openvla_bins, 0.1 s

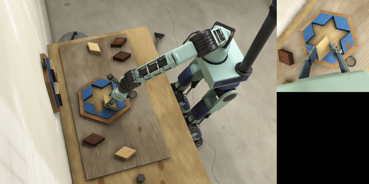R -146 40 1623, -43 34 83, 32 -81 50, 54. Base. Camera 1509, 5 -51 -86

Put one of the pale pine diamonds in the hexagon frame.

128 129 131 128 128 128 81 128 128 128
